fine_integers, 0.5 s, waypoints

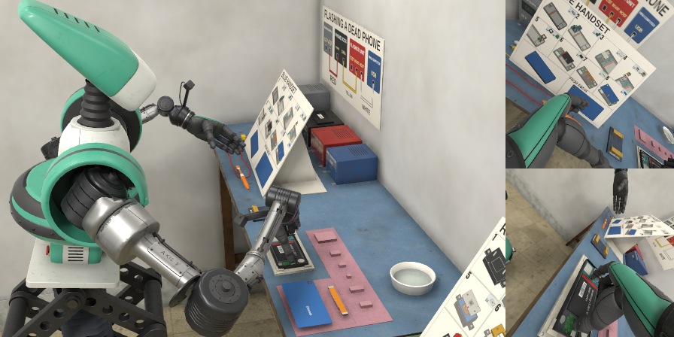R 466 -7 28, 22 4 -97, -1 100 4, 57, tips 15 -1 125, 14 97 125, 6 44 66, -10 42 59, -22 41 53. L 392 400 142, 38 -82 -42, -80 -52 30, 96, tips 15 12 123, 21 -106 124, 4 -106 125, -13 -107 122, -28 -104 102. Base. Camera 172 -1289 842, 16 90 -42, 98 -19 -4
46632,-656,2771,-103,29147,539,5698,1469,-117,12456,1446,9732,12489,631,4431,6608,-1021,4158,5911,-2178,4112,5323,39184,39998,14211,19978,-8507,10222,9600,1505,1201,12308,2110,-10568,12423,397,-10621,12530,-1254,-10690,12154,-2810,-10439,10221,0,0,0

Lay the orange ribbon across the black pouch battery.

46623,-651,4284,-102,29145,557,5797,1508,-170,12455,1453,9697,12489,631,4379,7174,-1021,4158,6112,-2128,4012,5573,39187,40002,14208,19983,-8512,10220,9600,1503,1195,12310,2112,-10563,12425,397,-10616,12531,-1257,-10692,12153,-2812,-10437,10222,5,5,5
